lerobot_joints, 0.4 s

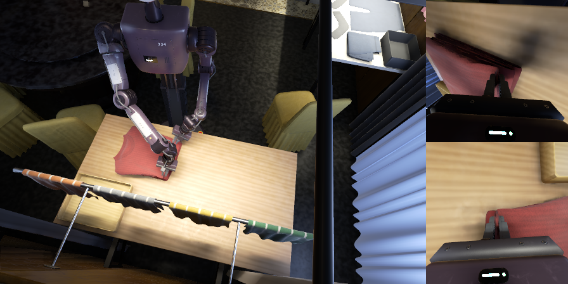R joints 46 -8 -77 35 -40 -57 -69, 532 12 860, 31 -24 -92, -17 -97 20, 8. L joints -25 1 -4 96 -44 -49 36, 314 53 858, 19 -48 -86, 16 88 -46, 9. Torso joints 940. Base. Camera 1018 257 2265, -45 2 -89, -3 100 4
{"right_j1.pos": 45.7, "right_j2.pos": -8.4, "right_j3.pos": -76.6, "right_j4.pos": 34.6, "right_j5.pos": -39.8, "right_j6.pos": -57.4, "right_j7.pos": -69.5, "right_grip.pos": 7, "left_j1.pos": -24.5, "left_j2.pos": 0.6, "left_j3.pos": -3.5, "left_j4.pos": 96.5, "left_j5.pos": -43.9, "left_j6.pos": -49.0, "left_j7.pos": 36.3, "left_grip.pos": 8, "t1.pos": 940.4, "forward.pos": 0.0, "left.pos": 0.0, "turn_left.pos": 0.0}

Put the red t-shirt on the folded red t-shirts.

{"right_j1.pos": 45.4, "right_j2.pos": -8.2, "right_j3.pos": -76.9, "right_j4.pos": 34.7, "right_j5.pos": -38.9, "right_j6.pos": -55.9, "right_j7.pos": -69.6, "right_grip.pos": 5, "left_j1.pos": -24.6, "left_j2.pos": 1.0, "left_j3.pos": -4.0, "left_j4.pos": 96.7, "left_j5.pos": -42.5, "left_j6.pos": -49.9, "left_j7.pos": 35.9, "left_grip.pos": 5, "t1.pos": 939.1, "forward.pos": 0.1, "left.pos": 0.1, "turn_left.pos": 0.0}
